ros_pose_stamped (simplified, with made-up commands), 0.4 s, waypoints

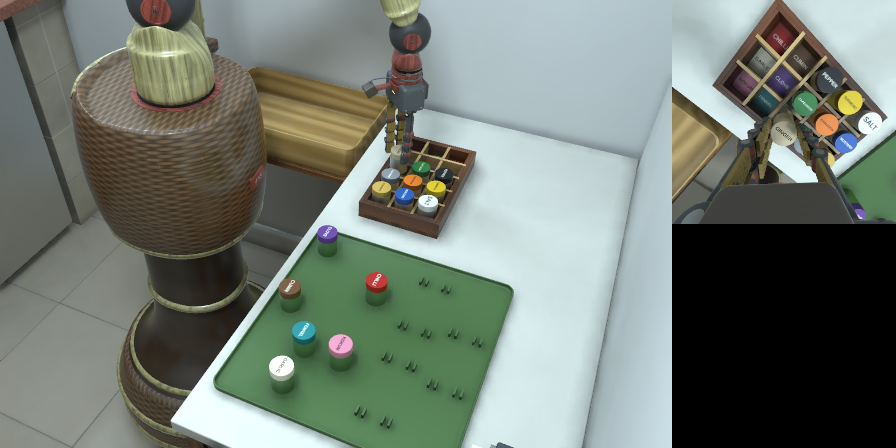R 467 186 838, 0 0 -100, 66 -75 0, 39. Camera 763 -1010 1702, -26 70 -66, 94 35 0
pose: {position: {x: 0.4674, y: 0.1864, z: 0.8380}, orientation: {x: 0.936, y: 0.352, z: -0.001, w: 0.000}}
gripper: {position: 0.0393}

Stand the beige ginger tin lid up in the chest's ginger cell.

pose: {position: {x: 0.4674, y: 0.1867, z: 0.8100}, orientation: {x: 0.935, y: 0.353, z: 0.001, w: 0.001}}
gripper: {position: 0.0365}
